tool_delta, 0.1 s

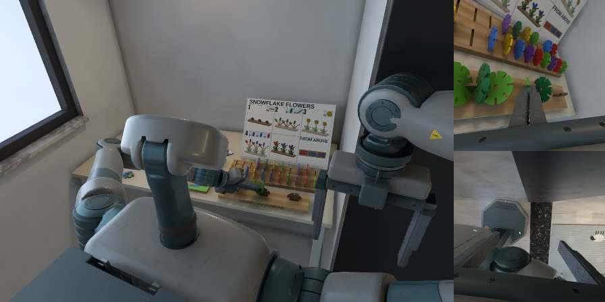R 205 424 347, 0 100 0, 90 0 -44, 128. L 74 779 933, 73 58 38, 67 -71 -22, 3. Base. Camera 845, -3 54 84, 100 5 0

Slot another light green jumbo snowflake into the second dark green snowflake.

R500500500 L499499501500500500497 B500500500
